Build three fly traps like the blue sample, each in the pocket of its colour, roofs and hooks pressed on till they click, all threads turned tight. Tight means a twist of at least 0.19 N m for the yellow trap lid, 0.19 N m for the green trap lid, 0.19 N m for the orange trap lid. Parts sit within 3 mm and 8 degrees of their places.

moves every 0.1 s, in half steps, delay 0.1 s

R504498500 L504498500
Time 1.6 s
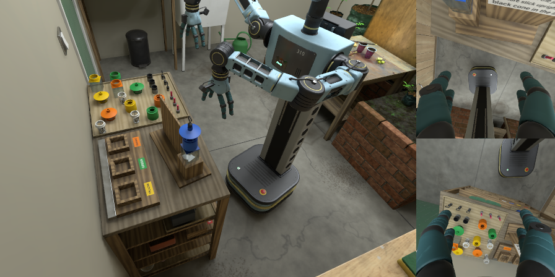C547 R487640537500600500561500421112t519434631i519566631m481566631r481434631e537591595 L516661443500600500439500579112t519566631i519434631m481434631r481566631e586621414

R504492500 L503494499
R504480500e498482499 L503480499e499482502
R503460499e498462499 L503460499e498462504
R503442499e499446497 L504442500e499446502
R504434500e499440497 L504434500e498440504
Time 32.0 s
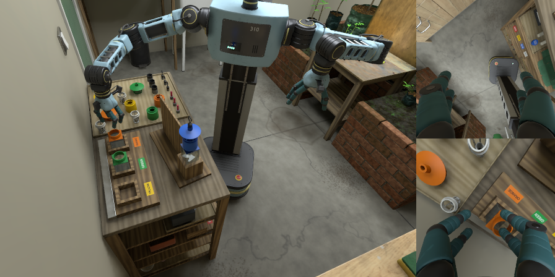C547 R405687446500600499587500451048t519468632i519532631m481532631r481468631e422631519 L601646436500600500402500519112t519566631i519434631m481434631r481566631e665610473

R443494643500516500500
R441496642500518500500
R439496643500520500500
R434496644500522500500
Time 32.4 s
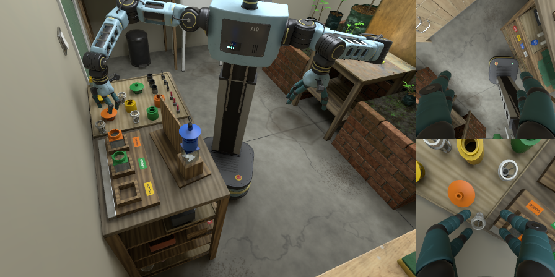C547 R396687467499600498583500444048t519468632i519532631m481532631r481468631e420608535 L601646436500600500402500519112t519566631i519434631m481434631r481566631e665610473

R430496644499522502500
R428498643499522502500
R426500643499520502500
R425500640499520502500
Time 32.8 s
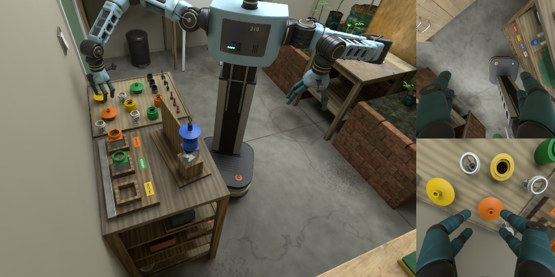C547 R385687489498600498576500434048t519468632i519532631m481532631r481468631e424591542 L601646436500600500402500519112t519566631i519434631m481434631r481566631e665610473

R423500639499520502500
R422500637499520502500
R420502636499518502500
R421504634499516502500
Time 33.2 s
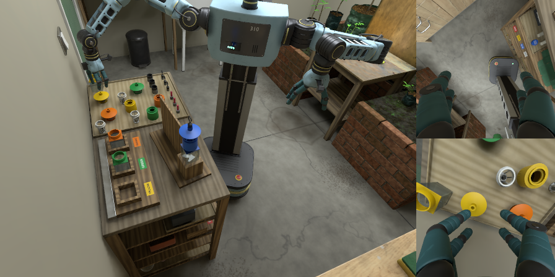C547 R373688511498600497568499427048t519468632i519532631m481532631r481468631e426588547 L601646436500600500402500519112t519566631i519434631m481434631r481566631e665610473

R421506628501516503500
R425510618501514503500
R439512596501512503500
R455514572501510503500
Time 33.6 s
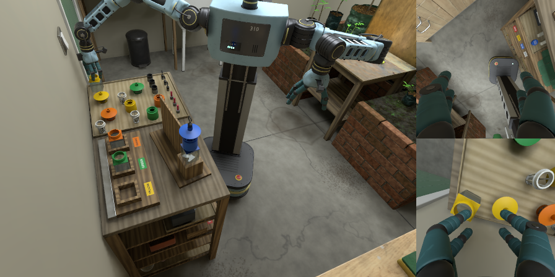C547 R361689530497600496562499421048t519468632i519532631m481532631r481468631e426593549 L601646436500600500402500519112t519566631i519434631m481434631r481566631e665610473

R469514548
R481514529
R491514518
R498516510
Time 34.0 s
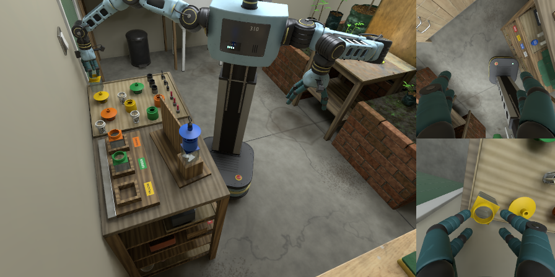C547 R355692538497600497559499419048t519468632i519532631m481532631r481468631e424599548 L601646436500600500402500519112t519566631i519434631m481434631r481566631e665610473

R500510504
hold
hold
hold
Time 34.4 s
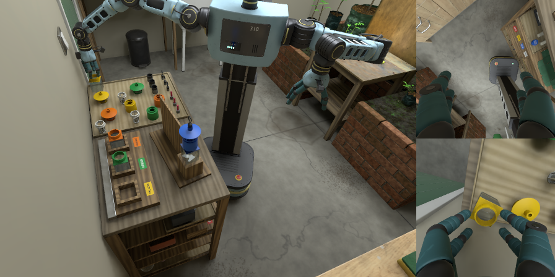C547 R355693539496600497559500419048t519468632i519532631m481532631r481468631e423600548 L601646436500600500402500519112t519566631i519434631m481434631r481566631e665610473

hold
hold
hold
R504498502
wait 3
R504510502
R506522502
R506530502
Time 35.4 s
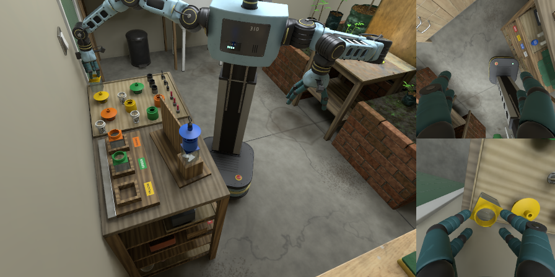C547 R355694539496600497559500419048t519468632i519532631m481532631r481468631e423600548 L601646436500600500402500519112t519566631i519434631m481434631r481566631e665610473

R504528502t500507500i500494500m500494500r500506500
R502520501t500504499i500495499m500495499r500505499
R502514501t500514496i500479495m500479495r500522494
Rt500506500i500495500m500495500r500506500
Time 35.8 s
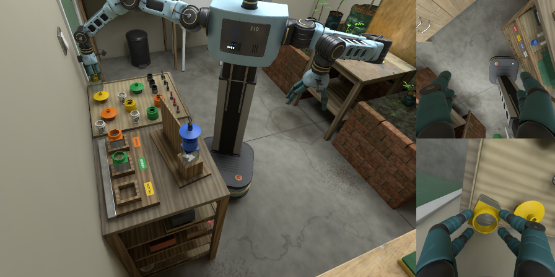C547 R356698539496600497559500419041t519472631i519529631m481529631r481471631e423603547 L601646436500600500402500519112t519566631i519434631m481434631r481566631e665610473

Ri500497501m500497501r500504501
Rt500507499i500488497m500488497r500513497
Rt500519492i500469486m500469486r500531486
Rt500529485i500457473m500457473r500544472
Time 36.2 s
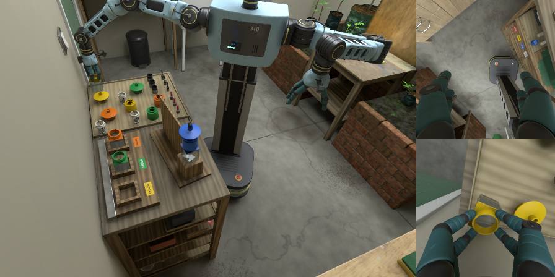C547 R356699539496600497559500419029t519477631i519523631m481523631r481477631e422604546 L601646436500600500402500519112t519566631i519434631m481434631r481566631e665610473

Rt499527486i500459475m500460475r500542474
Ri500459475
Rt498525488
Ri500458474m500460475r500541474
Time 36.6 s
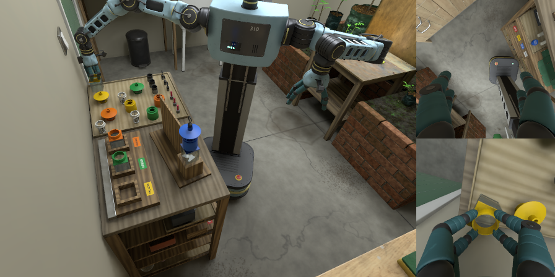C547 R356699539496600497559500419025t520480629i519521630m481520630r481480630e422604546 L601646436500600500402500519112t519566631i519434631m481434631r481566631e665610473

hold
R502496501
R505474498
R509450493500498500500
R524424473500496500500e521440528
R541408452
R558408427500494500500
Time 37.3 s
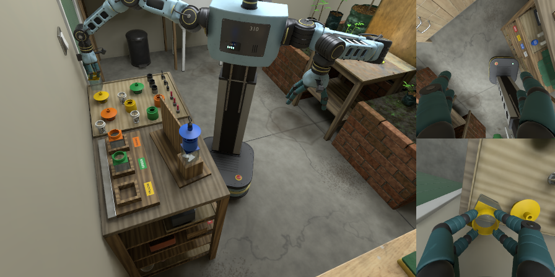C547 R357694537496600497559500420025t520480629i519521630m481520630r481480630e424599548 L600646436501600500402500519112t519566631i519434631m481434631r481566631e665610473

R569418407
R576434391498494499500
R577446382498494499500
R578456379498492499500
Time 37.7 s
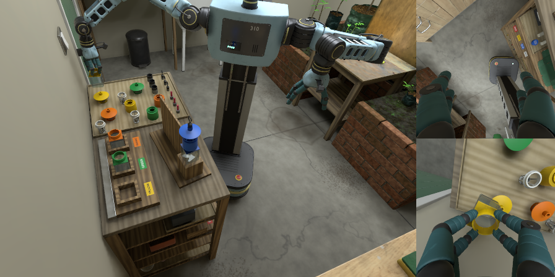C547 R366681524496600497561501421025t520480629i519521630m481520630r481480630e429586551 L601646436500600500402500519112t519566631i519434631m481434631r481566631e665610473

R577462376498492499500
R574466373499492497500i501459475m501461475r501541474e503480473
R573468370499492497500e495490470
R569468369
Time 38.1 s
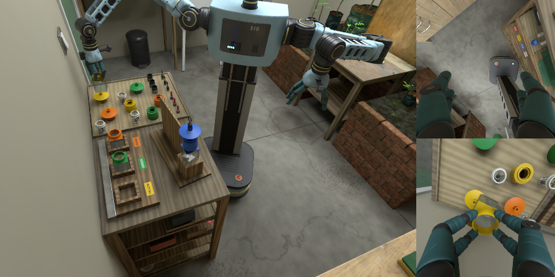C547 R377674505495600497565501424025t520480629i519521630m481520630r481480630e431579547 L601646436501600500402500519112t519566631i519434631m481434631r481566631e665610473

R566468367498494499500
R562468366498494499500i501459474m501460475r501541474
R559470367498494499500
R555472367498494499500
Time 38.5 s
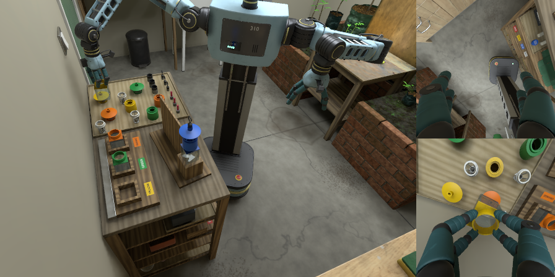C547 R387669484496600497567501426025t520480629i519521630m481520630r481480630e429579541 L601646436500600500402500519112t519566631i519434631m481434631r481566631e665610473

R548476373498494499500
R541484391
R531492415496496498500
R520496447
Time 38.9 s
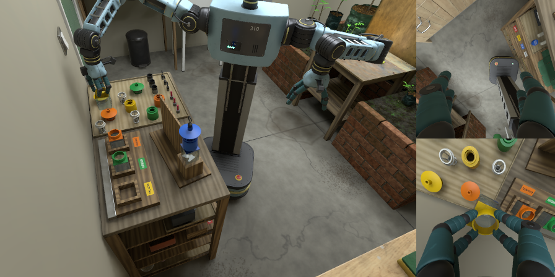C547 R394666464496600498570501428025t520480629i519521630m481520630r481480630e425583531 L601646436500600500402500519112t519566631i519434631m481434631r481566631e665610473

hold
R506498492
hold
hold
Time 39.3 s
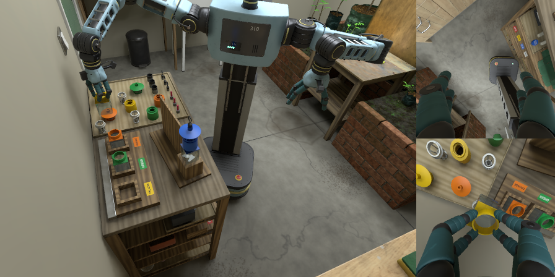C547 R397665457497600497570500429025t520480629i519521630m481520630r481480630e424585527 L601646436500600500402500519112t519566631i519434631m481434631r481566631e665610473

Ri501459474m501461475r501541474
B501500500
Ri501459474m501461475r501541474 B507504500
Ri501459474m501461475r501541474 B517511500
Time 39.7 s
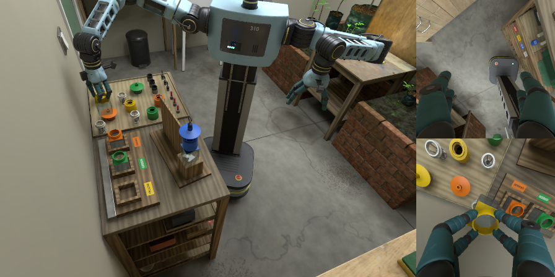C547 R397665456497600496570499429025t520480629i519521630m481520630r481480630e424585527 L601646435500600500402500519112t519566631i519434631m481434631r481566631e665610473

Ri501458474m501460475r501541474 B529518500
Ri501458473m501460475r501541473 B540524500
Ri501459474m501460475r501541473 B547529500
Ri501459474m501461475r501541473 B551532500
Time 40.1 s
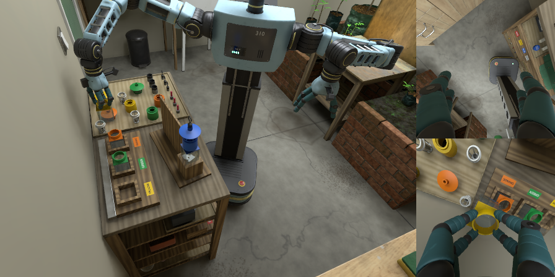C547 R402665442497600496570499429025t520480629i519521630m481520630r481480630e429585514 L606646421500600500402500519112t519566631i519434631m481434631r481566631e670610461

Ri501459474m501460475r501541474 B551532500
Ri501459474m501460475r501541474 B547529500
Ri502458474m502460475r502541474 B540525500
Ri502458474m502460475r502541474 B532520500
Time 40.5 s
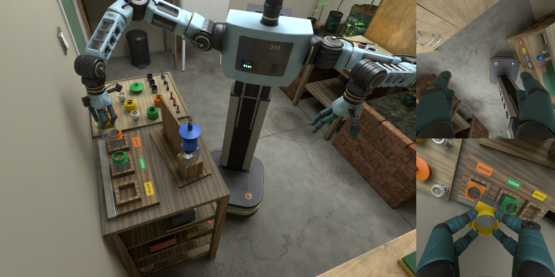C547 R411666417497600496570500429025t520480629i519521630m481520630r481480630e438585491 L616646396500600500402500519112t519566631i519434631m481434631r481566631e678610437

Ri502459474m502460475r502541474 B520513500
Ri502459474m502460475r502541474
Ri502459474m502460475r502541474
Ri502459474m502460475r502541474
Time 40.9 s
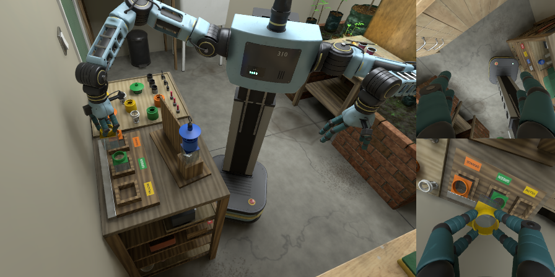C547 R415665410497600496570500429025t520480629i519521630m481520630r481480630e442585481 L619646389500600500402500519112t519566631i519434631m481434631r481566631e683610427

Ri502459474m502460475r502541474
Ri502459474m502460475r502541474
Ri502459474m502460475r502541474
Ri502459474m502460475r502541474
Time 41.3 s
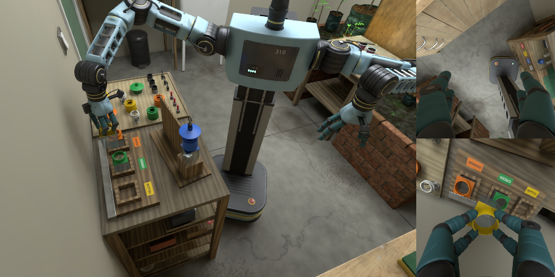C547 R414666411497600496570499429025t520480629i519521630m481520630r481480630e442585481 L618646390500600500402500519112t519566631i519434631m481434631r481566631e682610427

Ri502459474m502460475r502541474
Ri502458474m502460475r502541474
Rt498524489i502458474m502460475r502541474
Ri502458474m502460475r502541474
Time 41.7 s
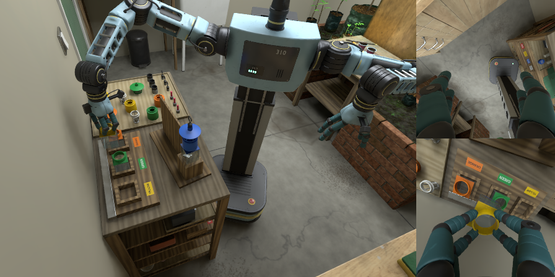C547 R414665411497600496570499429025t520480629i519521630m481520630r481480630e442585481 L618646390500600500402500519112t519566631i519434631m481434631r481566631e682610427

Ri502459474m502460475r502541474
Ri502459474m502460475r502541474
Ri502459474m502460475r502541474
R504498500i502458474m502460475r502541474
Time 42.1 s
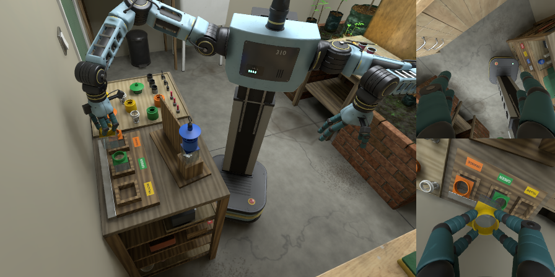C547 R414666410497600496570499429025t520480629i519521630m481520630r481480630e442585481 L618646390500600500402500519112t519566631i519434631m481434631r481566631e682610427

R511496483i502458474m502460475r502541474
R523496460500498500500i502458473m502460474r502541473
R538500429500496500500i502458474m502460475r502541474
R550506406i502458474m502460475r502541474
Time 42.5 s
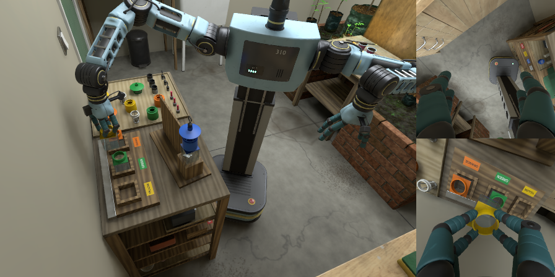C547 R416665407497600496571500429025t520480629i519521630m481520630r481480630e442585479 L618646390500600500402500519112t519566631i519434631m481434631r481566631e682610427

R561514389500494500500i502458473m502460474r502541473
R566522382498494499500i502458473m502460474r502541473
R567534380498494499500i502458474m502460475r502541474
R564544386496494498500i502458473m502460474r502541473
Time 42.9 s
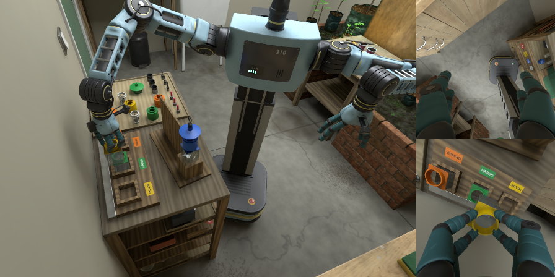C547 R424668390497600498572501431025t520480629i519521630m481520630r481480630e445584463 L618646390500600500402500519112t519566631i519434631m481434631r481566631e682610427

R558552403496494498500i502458473m502460474r502541473
R547558422496494498500i502458473m502460474r502541473
R533558447496494500500i502458473m502460475r502541473
R521556465i502458473m503460475r502541473
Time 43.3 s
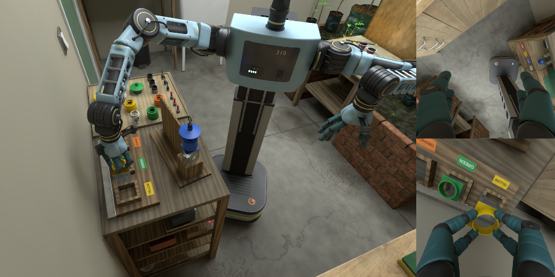C547 R432676375497600497574500433025t520480629i519521630m481520630r481480630e451588446 L618646390500600500402500519112t519566631i519434631m481434631r481566631e682610427

R513550479i502458473m503460475r503541474
R506544490i503458473m503460475r503541474
R504534495i503458473m503460475r503541474
R503524499i503458473m503460475r503541473
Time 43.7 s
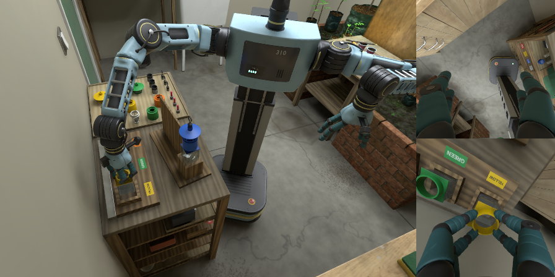C547 R434684371497600496575500434025t520480629i519521630m481520630r481480630e453593440 L618646390500600500402500519112t519566631i519434631m481434631r481566631e683610427

Ri503458473m503460475r503541473
Ri503458473m503460475r503541474
Ri503458473m503460475r503541474
Ri503458473m503460475r503541474
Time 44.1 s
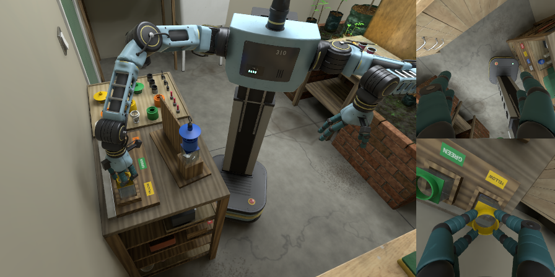C547 R434686371497600496575499434025t520480629i519521630m481520630r481480630e453595439 L618646390500600500402500519112t519566631i519434631m481434631r481566631e682610427

Ri503458473m503460475r503541474
Ri503458473m503460475r503541473
Ri503458473m503460475r503541473
Ri503458473m503460475r503541473
R498498504i503458473m503460475r503541474
Ri503458473m503460475r503541473
Ri503458473m503460475r503541473
Ri503458472m503460474r503541473
Ri503458472m503460474r503541473
Ri503458472m503460474r503541473
Ri503458472m503460474r503541473
Ri503458472m503460474r503541473
R499506502i503458472m503460474r503541473
R498518504i503458472m503460474r503541473e508508486
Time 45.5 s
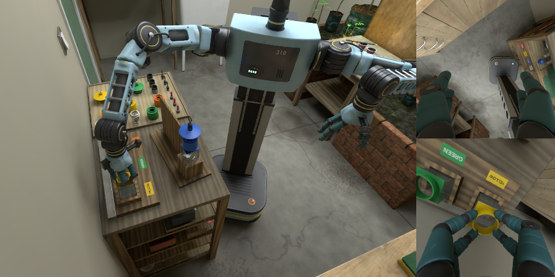C547 R434686371497600496575499434025t520480629i519521630m481520630r481480630e453595439 L618646390500600500402500519112t519566631i519434631m481434631r481566631e682610427

R498526504i503458472m503460474r503541473e516506476
R497524501500500500500i503458472m503460474r503541473e522504472
R500516500i503458472m503460474r503541473e521502476
Ri503458472m503460474r503541473
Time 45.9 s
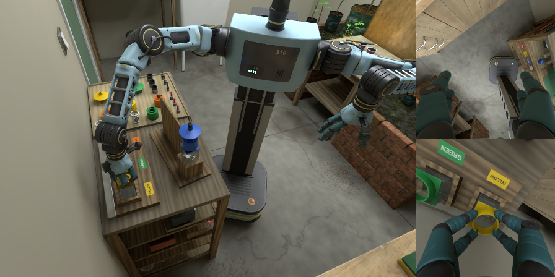C547 R434690371497600496575499434025t520480629i519521630m481520630r481480630e455595437 L618646390500600500402500519112t519566631i519434631m481434631r481566631e682610427

Ri503458472m503460474r503541473
Ri503458472m503460474r503541473
Ri503458472m503460474r503541473
Ri503458472m503460474r503541473
Rt497524489i503458472m503460474r503541473
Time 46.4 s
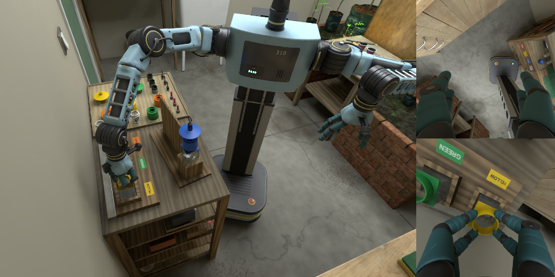C547 R434691371497600496575499434025t520480629i519521630m481520630r481480630e456595435 L618646390500600500402500519112t519566631i519434631m481434631r481566631e682610427

R499504502i503458472m503460474r503541473 L501504503
R501514503t498524489i503458472m504460474r503541473e502518496 L501514503e499514497
R501522503i503458472m504460474r503541473e502526496 L501524503e499524497
R501524503i503458472m504460474r503541473e501528498 L501524503e499526497
Ri503458472m504460474r503541473
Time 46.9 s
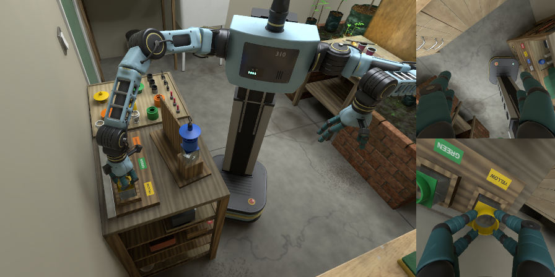C547 R434693371497600496575499434025t519480629i519521630m481520630r481480630e457597435 L618648390500600500402500519112t519566631i519434631m481434631r481566631e683611427

Ri503458472m504460474r503541473
Ri503458472m504460474r503541473
Ri503458472m504460474r504541473
Ri503458472m504460474r504541473
Ri503458472m504460474r504541473
Ri503458472m504460474r504541473
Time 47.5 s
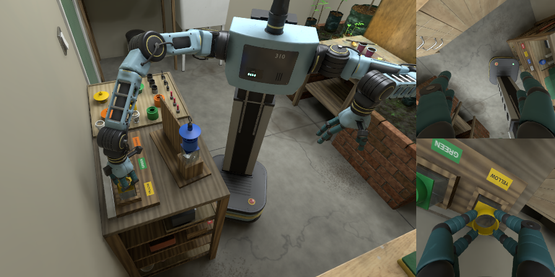C547 R434695371497600496575499434025t519480629i519521630m481520630r481480630e456599435 L618650390500600500402500519112t519566631i519434631m481434631r481566631e683613427

Rt499515495i502472487m502473488r502528487
Rt500503500i501495499m501495499r501505499
Rt500498500i500502500m500502500r500498500
Rt500497500i500503500m500504500r500497500
Rt499494500i500505500m500506500r500494500
Rt499493500i500506500m500507500r500493500
Rt499494501i500506501m500507501
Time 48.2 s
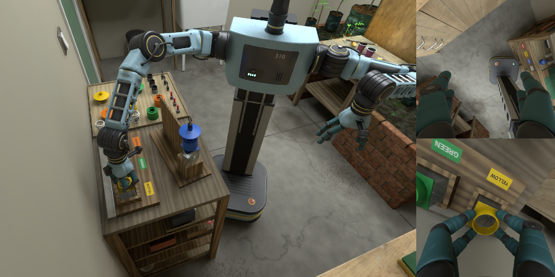C547 R434695371497600496575499434033t519476630i519525630m481524630r481475631e456599435 L618650390500600500402500519112t519566631i519434631m481434631r481566631e683613427

Ri500503501m500504501
R501488503t500499501
R500468504e494490510
R499450513t500502500i500497500m500497500r500502501e487476525
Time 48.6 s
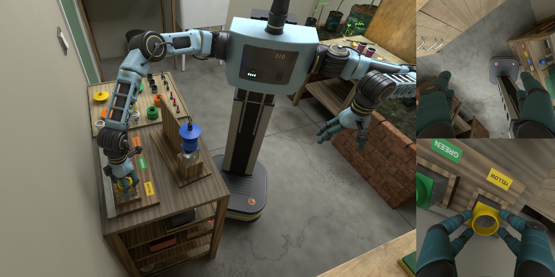C547 R434694371497600496575499434044t519470631i519530631m481530631r481470630e456599435 L618650390500600500402500519112t519566631i519434631m481434631r481566631e683613427

R500444537500502500500t500509498i500486497m500486497r500513498e480458544
R500450569t500503499i500496499m500496499r500503500e471448564
R500466606503502499500t500499500i500502500m500501500r500499500
R499482634503504499500
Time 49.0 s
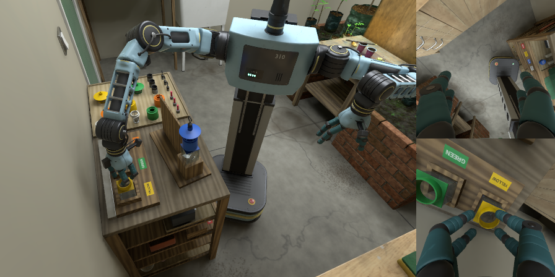C547 R433687375497600495575499434031t519475630i519522630m481523630r481477630e454593442 L618650390500600500402500519112t519566631i519434631m481434631r481566631e683613427

R497498648t500498501i500504501
R497508654503504497500
R496516656
R493518657504504495500
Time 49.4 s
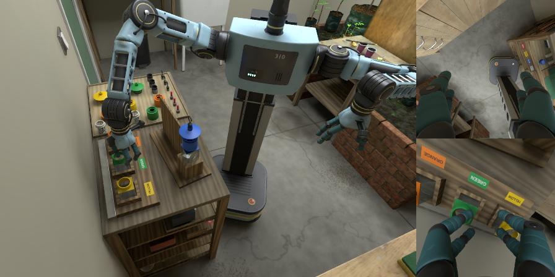C547 R433685396497600496574499432040t519472631i519528631m481527631r481472631e448584458 L618650390500600500402500519112t519566631i519434631m481434631r481566631e682614427

R492520657
R487520657503504497500
R483522655505504498500
R479520656505504498500
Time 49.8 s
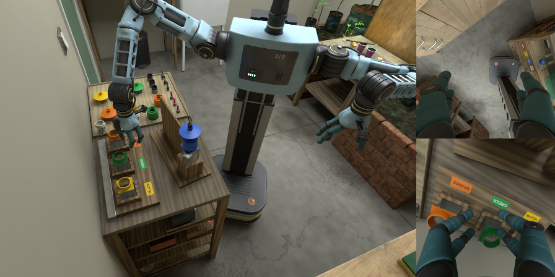C547 R431688420498600496573499431040t519472631i519528631m481527631r481472631e447579475 L618650390500600500402500519112t519566631i519434631m481434631r481566631e682614427

R477520655505504498500
R473520655
R470522656503504499500
R467522653503506499500
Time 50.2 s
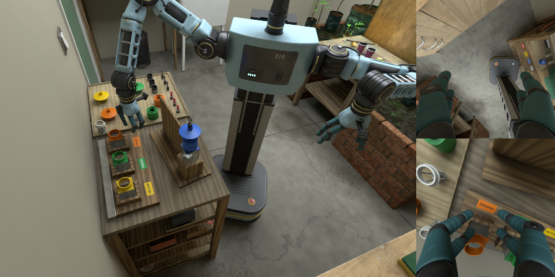C547 R428691443500600498572499430040t519472631i519528631m481527631r481472631e450576486 L618650390500600500402500519112t519566631i519434631m481434631r481566631e682614427

R466524646
R470526630504504500500
R474526606
R481524579
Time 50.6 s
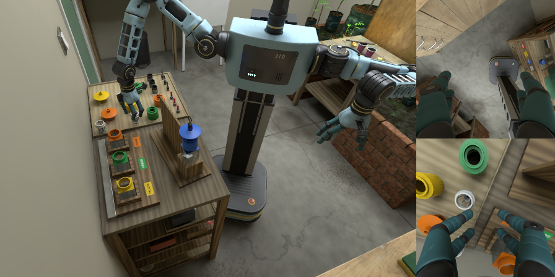C547 R423695466500600498570498429040t519472631i519528631m481527631r481472631e452575496 L618650390500600500402500519112t519566631i519434631m481434631r481566631e682614427

R487520553
R491518533
R495516517
R499514508
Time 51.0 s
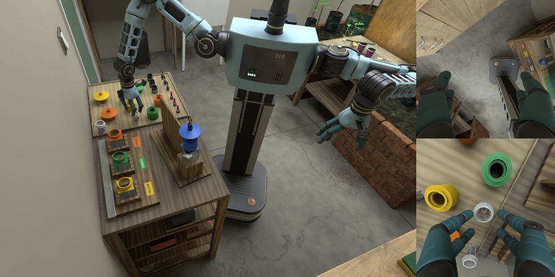C547 R420699476500600499570499428040t519472631i519528631m481527631r481472631e451578500 L618650390500600500402500519112t519566631i519434631m481434631r481566631e682614427

R500510504
hold
hold
hold
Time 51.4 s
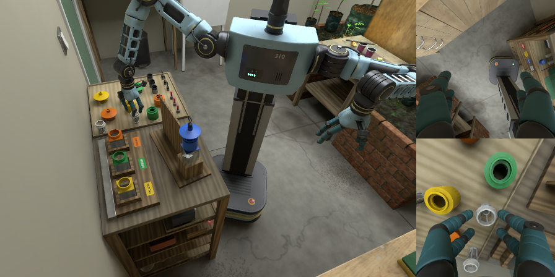C547 R420701476500600499570499428040t519472631i519528631m481527631r481472631e450579499 L618650390500600500402500519112t519566631i519434631m481434631r481566631e682614427

R504510502
R506522502500502500500
R506530502
R504528502t500506500i500494500m500495500r500505500
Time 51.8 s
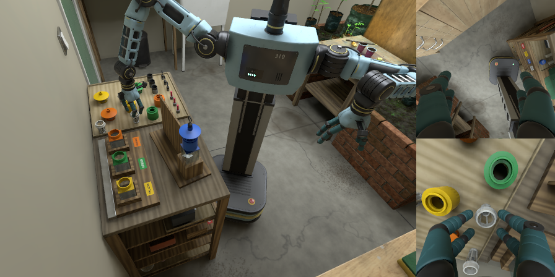C547 R420703477500600500569500428040t519472631i519528631m481527631r481472631e449580499 L618650390500600500402500519112t519566631i519434631m481434631r481566631e682614427

R502522501t500512500i500488500m500489500r500511500
Rr500511500
Rt500508498i500488497m500488497r500512497
R501502503t500510496i500485494m500485494r500515494
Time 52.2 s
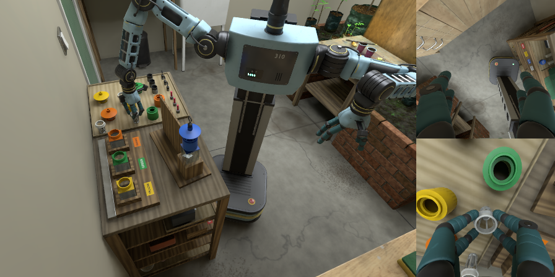C547 R421706476500600500569499428022t519482631i519519631m481519631r481481631e447582497 L618650390500600500402500519112t519566631i519434631m481434631r481566631e682614427

Rt500508497i500488496m500487496r500512496
Rt500509497i500486495m500486495r500513496
Rt500509497i500485495m500485495r500515495
Rt500510496i500484494m500484494r500516494
Rt499511496i500483493m500483493r500517493
